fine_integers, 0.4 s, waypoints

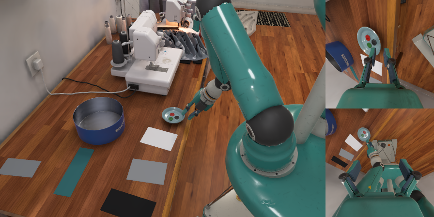R 462 82 390, 0 0 -100, 0 -100 0, 96. L 420 169 52, 41 32 -86, -68 -52 -52, 21. Camera -181 650 759, 64 -38 -66, -51 -86 0
46194,8215,38956,-31414,-10,13,9597,41957,16886,5180,-23632,11614,-3225,2066

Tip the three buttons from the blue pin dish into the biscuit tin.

46103,8192,39001,-31415,-9,9,9600,42955,17663,3178,-23620,11619,-3256,2067
